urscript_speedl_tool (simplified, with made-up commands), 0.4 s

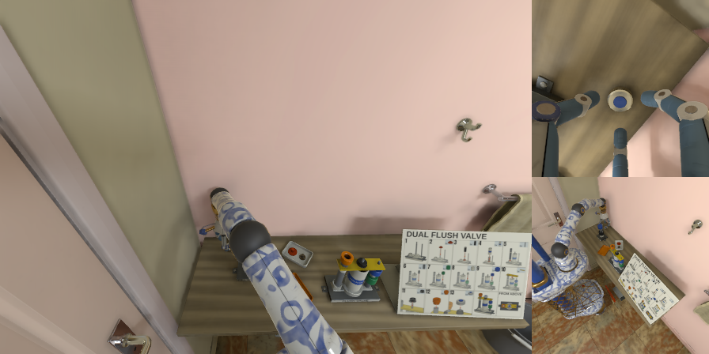R -170 725 573, 0 100 0, -2 0 100, 57, tips 0 -37 147, 32 18 147, -32 18 147. Base. Camera 775, 0 55 83, 100 0 0

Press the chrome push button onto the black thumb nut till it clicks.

speedl(in_tool([-0.007, 0.003, 0.026, 0.00, 0.00, 0.00]), a=5)
rq_move(153)
set_thumb([0.000, 0.000, 0.000])
set_index([0.000, 0.000, 0.000])
set_middle([0.000, 0.000, 0.000])
set_base([0.000, 0.000, 0.000])
